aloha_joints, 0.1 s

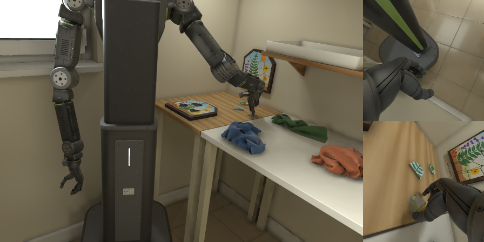R joints -37 31 47 75 71 -39 -57, 177 -663 826, -5 -23 -97, 98 -20 0, 31, tips 13 9 104, 13 69 105, 6 36 62, -8 34 56, -18 33 50. L joints -7 15 -104 26 -21 -12 35, -64 265 531, -8 60 -80, 6 80 60, 40, tips 13 -13 104, 18 -66 105, 3 -66 106, -10 -66 102, -23 -68 92. Torso joints 854. Base. Camera -1234 24 1335, 91 -19 -37, -18 -98 8
[-0.115, 0.263, -1.824, 0.459, -0.369, -0.218, 0.606, 0.50, 0.013, -0.013, 0.104, 0.018, -0.066, 0.105, 0.003, -0.066, 0.106, -0.010, -0.066, 0.102, -0.023, -0.068, 0.092, -0.652, 0.545, 0.826, 1.301, 1.244, -0.673, -1.001, 0.39, 0.013, 0.009, 0.104, 0.013, 0.069, 0.105, 0.006, 0.036, 0.062, -0.008, 0.034, 0.056, -0.018, 0.033, 0.050, 0.854, 0.000, 0.000, 0.000]

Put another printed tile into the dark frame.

[-0.116, 0.263, -1.823, 0.458, -0.369, -0.217, 0.607, 0.50, 0.013, -0.013, 0.104, 0.018, -0.066, 0.105, 0.003, -0.066, 0.106, -0.010, -0.066, 0.102, -0.023, -0.067, 0.092, -0.625, 0.538, 0.812, 1.258, 1.262, -0.649, -1.052, 0.39, 0.013, 0.008, 0.104, 0.013, 0.070, 0.105, 0.006, 0.036, 0.063, -0.008, 0.034, 0.056, -0.018, 0.033, 0.050, 0.854, 0.000, 0.000, 0.000]
